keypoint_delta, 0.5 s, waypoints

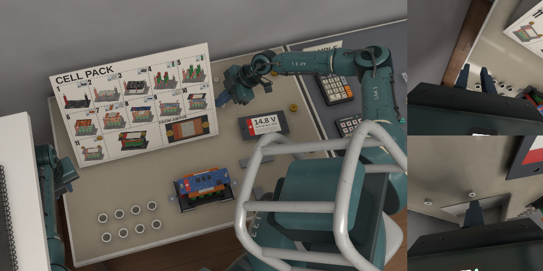R 67 1313 756, -59 79 -17, 27 -1 -96, 0. L -347 1227 438, 0 100 -1, 86 0 50, 26. Base. Camera 2144, 1 90 44, 100 -2 0

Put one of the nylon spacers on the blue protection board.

R511513503500501501500501501 L500500500 B500500500
